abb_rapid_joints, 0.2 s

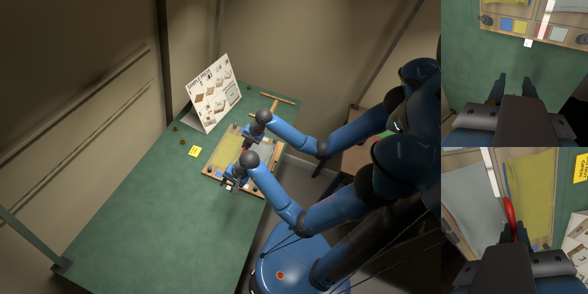R joints -18 19 97 -2 -104 -83, 558 -68 81, 20 4 -98, 96 17 20, 14. L joints -4 7 118 -4 -109 -78, 501 203 106, 27 5 -96, -95 -17 -28, 38. Torso joints 681. Base. Camera 262 783 1069, 30 -58 -75, -83 -55 9
T_ROB_R: MoveAbsJ [-17.9,18.9,97.1,-1.7,-104.3,-82.5], vmax, fine, tool0;
T_ROB_R: g_MoveTo 13.7;
T_ROB_L: MoveAbsJ [-3.8,6.7,118.3,-4.0,-109.3,-78.2], vmax, fine, tool0;
T_ROB_L: g_MoveTo 37.8;
Set_torso [681.3];
Set_base [0.0,0.0,0.0];

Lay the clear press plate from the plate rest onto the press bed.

T_ROB_R: MoveAbsJ [-18.0,18.6,97.1,-1.8,-103.8,-82.5], vmax, fine, tool0;
T_ROB_R: g_MoveTo 0.0;
T_ROB_L: MoveAbsJ [-3.7,6.6,118.4,-4.0,-109.3,-78.2], vmax, fine, tool0;
Set_base [0.1,0.0,0.0];
